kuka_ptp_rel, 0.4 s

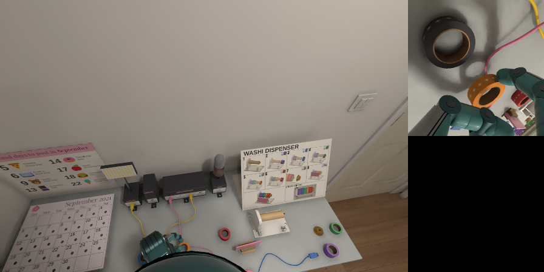R joints -27 -10 98 7 -86 98, 311 43 32, 18 -51 -84, 27 -79 55, 49, tips 0 30 106, 32 19 154, -27 16 153. Torso joints 818. Base. Camera 108 -14 913, 67 -12 -74, -18 -98 0

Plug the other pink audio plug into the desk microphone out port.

PTP_REL {A1 -4.17, A2 -1.70, A3 -1.76, A4 -0.06, A5 3.93, A6 3.73}
GRIP(34.3)
